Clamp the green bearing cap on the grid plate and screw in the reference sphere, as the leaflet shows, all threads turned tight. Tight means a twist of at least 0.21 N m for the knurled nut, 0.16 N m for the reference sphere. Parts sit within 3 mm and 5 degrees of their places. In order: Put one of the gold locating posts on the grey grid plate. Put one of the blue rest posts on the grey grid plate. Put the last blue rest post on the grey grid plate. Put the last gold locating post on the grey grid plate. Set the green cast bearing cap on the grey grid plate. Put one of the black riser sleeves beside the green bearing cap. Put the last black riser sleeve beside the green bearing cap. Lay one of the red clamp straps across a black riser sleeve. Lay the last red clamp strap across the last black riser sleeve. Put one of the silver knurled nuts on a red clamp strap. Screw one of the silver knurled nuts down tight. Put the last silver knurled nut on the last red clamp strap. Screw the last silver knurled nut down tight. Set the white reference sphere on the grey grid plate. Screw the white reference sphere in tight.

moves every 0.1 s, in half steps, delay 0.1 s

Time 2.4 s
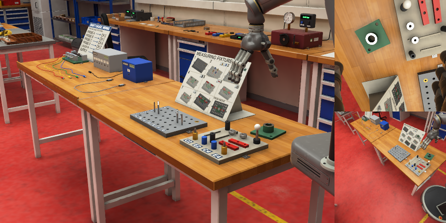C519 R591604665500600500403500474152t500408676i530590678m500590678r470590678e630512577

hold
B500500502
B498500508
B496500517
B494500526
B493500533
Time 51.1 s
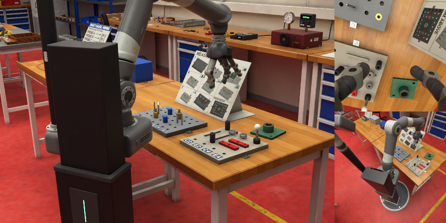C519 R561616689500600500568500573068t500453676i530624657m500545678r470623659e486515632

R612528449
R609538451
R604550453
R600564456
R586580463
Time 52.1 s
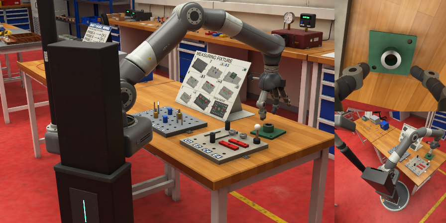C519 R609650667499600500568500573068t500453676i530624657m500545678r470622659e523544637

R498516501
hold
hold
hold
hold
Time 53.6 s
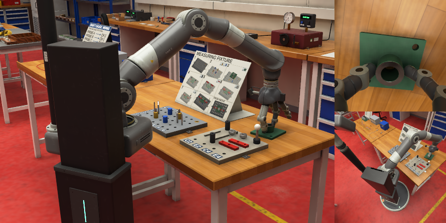C519 R609661667500600500568500573044t500465676i530624657m500532678r470625657e525548638

Rt500505499m500494499
Rt500514496i500495505m500480494r500495505
R500492500t500523492i500493506m500468487r500493506
R498482501t500525491i500493506m500464485r500493506
R496460501t500526491i500492506m500463485r500490508
R490440503i500492506r500494505
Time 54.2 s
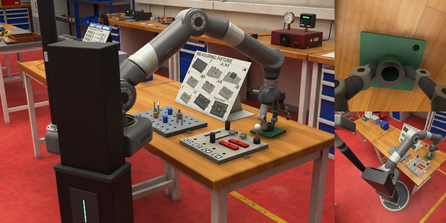C519 R609657667500600500568500573039t500468676i530617664m500530678r470614666e524546638

R471420512500494500500i500492506r500495503
R447414522498484501500t500524492i500492505r500497502
R425420533500476500500i500492505r500496502
R409434539500468500500r500495503
R399448542498462501500i500494503
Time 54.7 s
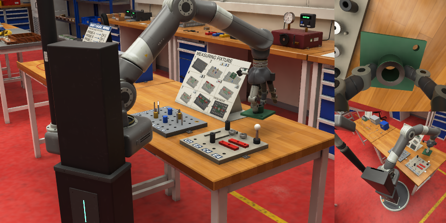C519 R596639673501600501558499582038t500468676i530605671m500530678r470607671e513534636

R395460543498460501500r500495503
R396470545498460501500i500496502
R396474545498458501500i500496502
R393478544500458503500
R393484544500458503500
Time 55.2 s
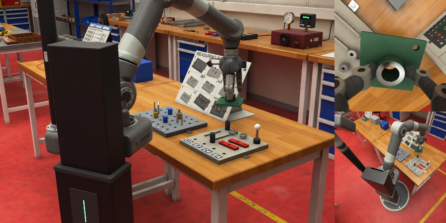C519 R564629686501600500518499598038t500468676i530598675m500530678r470601674e492518632

R393488544498458501500i500497501r500499500
R393492544498458501500
R394496546498458501500r500498500
R394500546500458503500i500499500r500497501
R393506544500458503500r500496502
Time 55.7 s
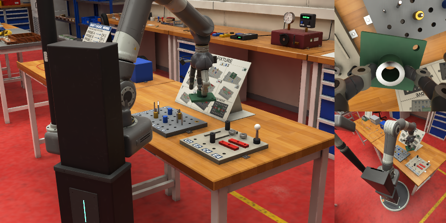C519 R535628699500600500478500597038t500468676i530595676m500530678r470598675e481513630

R395510543500460500500
R395518543500460500500
R399526542501462502500
R414534537501470502500
R433540526500480500500
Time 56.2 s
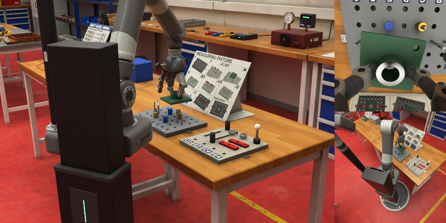C519 R507635710501600500445500583038t500468676i530594676m500530678r470596676e476513633

R459536517500490500500
R482526507
R496512501501500502500
hold
hold
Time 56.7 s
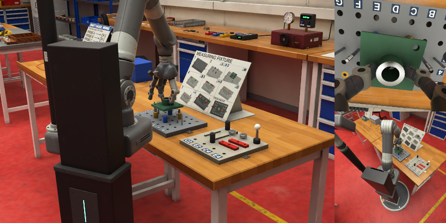C519 R501642713500600500441500581038t500468676i530594676m500530678r470596676e476514637

hold
hold
R502502499501496502500
R503508497504494502500
R502512499504496502500
R500514500501498502500
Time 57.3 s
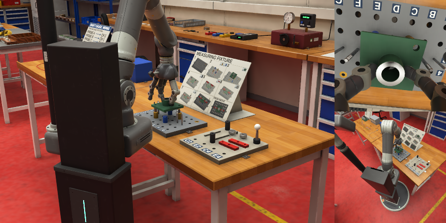C519 R502643713499600502439498579038t500468676i530594676m500530678r470596676e477515637

R500518500
R502518499
R500516497
R499512498
hold
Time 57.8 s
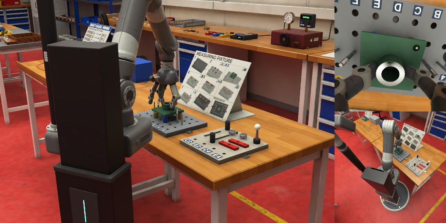C519 R502648713499600502438498579038t500468676i530594676m500530678r470596676e478516639

hold
R500500500t500518494m500471489r500499500
R500498500t500506498m500490497
R500490500t500499500m500501500r500501500
R500480500t500498500m500502500r500501500
R500462500t500497500m500503500
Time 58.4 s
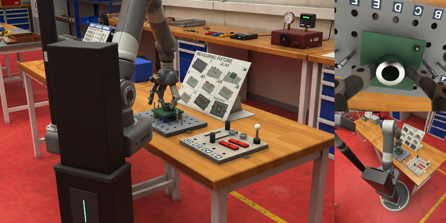C519 R502647713499600502438498579043t500466676i530594676m500532678r470596676e478516638

R503452497t500496500m500503500
R520462486t500493500i500514493m500506500r500514492
R543476471i500517491r500517490
R573486453t500496500i500520488m500503500r500516490
R595492439i500517488r500516489
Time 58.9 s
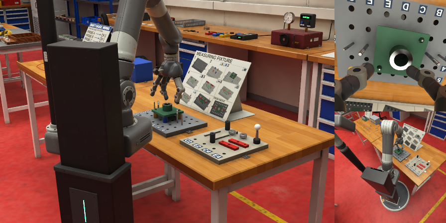C519 R511638707499600502438498579055t500460676i530611668m500538678r470611667e478513631

R606498430497500500500i500513490r500512491
R611502426r500509493
R612504425i500504497
R612508425499500498500i500502498
R612516428
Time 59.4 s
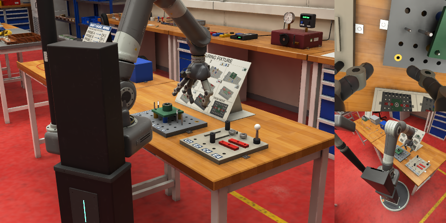C519 R541638686499600501438498578056t500459676i530625657m500538678r470624658e487513626

R609522430
R596530436497500497500
R578536446i500503497r500501499
R548534467i500503497
R522528486i500503497
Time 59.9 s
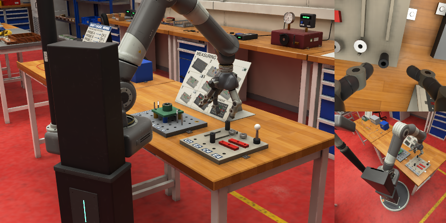C519 R564646671499600500438500578056t500459676i530619662m500538678r470624658e498518625

R507516496i500506494
hold
hold
hold
hold
hold
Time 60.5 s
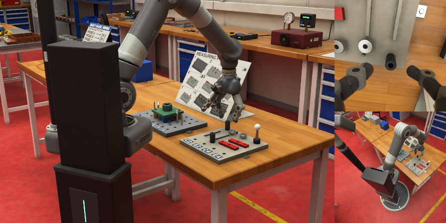C519 R565649670500600500438500578056t500459676i530619662m500538678r470623658e501520626

R498510501t500505500m500495500
R498522501
R498528501m500495500
R500526500t500505500m500495500e509510513
R500520500t500505500m500495500
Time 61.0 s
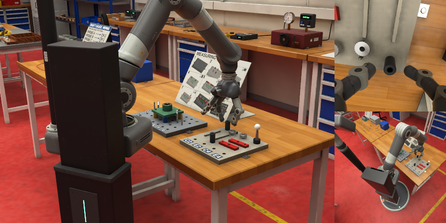C519 R565654670500600500438500578045t500464676i530619662m500533678r470623658e503522628

R498514501t500505500m500495500
R500506500t500505500m500495500
Rt500505500m500495500
Rt500505500m500495500
Rt500504500m500495500
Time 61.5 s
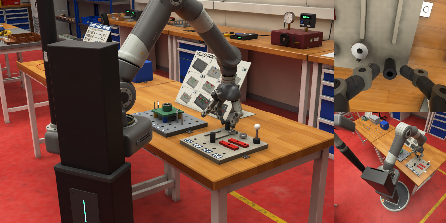C519 R565656671500600500438500578030t500472676i530619662m500525678r470623658e503522628

Rt500504500m500495500
Rt500504500m500495500
Rt500504500m500495500
Rt500504500m500495500
Rt500501500m500499499
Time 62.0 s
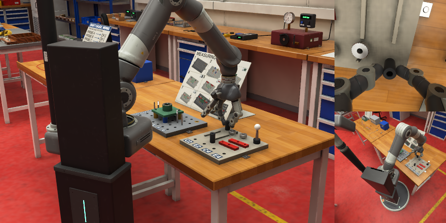C519 R565656671500600500438500578019t500477676i530619662m500519679r470623658e503522628

Rt500504499i500505496m500492497r500500499
R500498500t500508497i500501499m500485494r500497503
R500494500t500512495i500496503m500480492r500493506
R500490500i500493506r500492506
R500488500t500512496i500494505r500491506
R500484500i500496503r500493505
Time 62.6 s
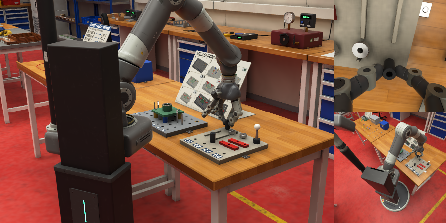C519 R565655671500600500438500578016t500478675i530613667m500517678r470614666e503522628

R498478501i500496503r500492505
R494462505r500492505
R483446514500496500500
R455442533500484500500i500499501r500495503
R431448554498472501500
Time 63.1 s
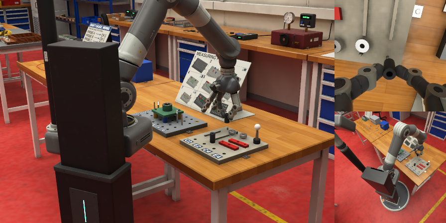C519 R562645673500600500436500577016t500478675i530609670m500517678r470603673e496517625

R414458569498464501500r500497502
R407466572500458500500
R404474575500454500500
R404478575498454501500r500501499
R402486576500454503500
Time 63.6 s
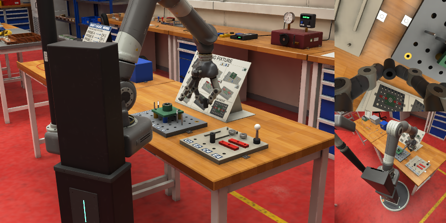C519 R538635692501600500412501547016t500478675i530606671m500517678r470600675e485513627

R403488578501454502500
R402490576501454502500r500498501
R402494576500454500500
R404500575500454500500
R406504575501456502500
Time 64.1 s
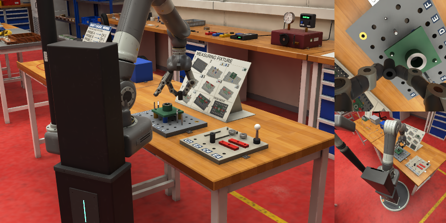C519 R511632713501600500400501504016t500478675i530606671m500517678r470599675e481515634

R414508569501462502500
R425512560501468502500
R447516540501480502500
R473518521500492500500
R491512508
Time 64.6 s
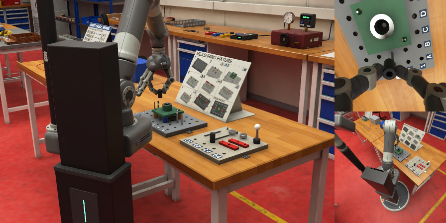C519 R491636729500600499403500475016t500478675i530606671m500517678r470599675e480519644

hold
hold
hold
R500504500501500502500
R498508501500500503500
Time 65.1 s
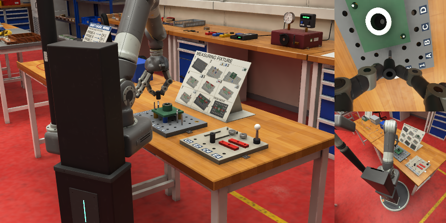C519 R491637729500600500403500475016t500478675i530606671m500517678r470599675e480519644

R497514500500500503500
R500518500
R500522500
R500526500
R500540500
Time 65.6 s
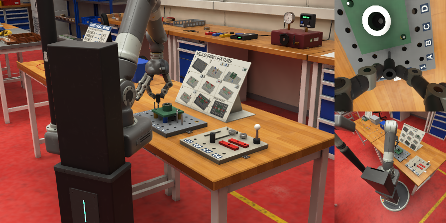C519 R490642730498600500403498475016t500478675i530606671m500517678r470599675e482521646

R500550500
R500546500
R499536498
R500524500
R500516500
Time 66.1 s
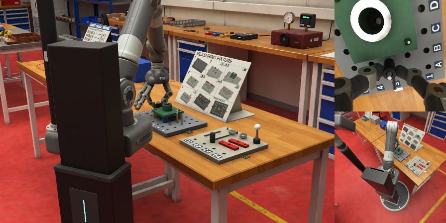C519 R490653730498600499403498475016t500478675i530606671m500517678r470599675e484525651

R502510499
R502506499
R500504500
hold
R500500500
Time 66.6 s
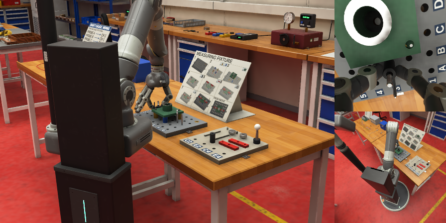C519 R490656729498600500403498475016t500478675i530606671m500517678r470599675e485526652

hold
Rt500509497i500501499m500486495r500499500
Rt500503499m500495498
R500496500t500499500i500501500m500501500r500501500
R500490500t500498500m500502500r500501500
R500480500t500497500m500503500
R500462500t500496500m500504500
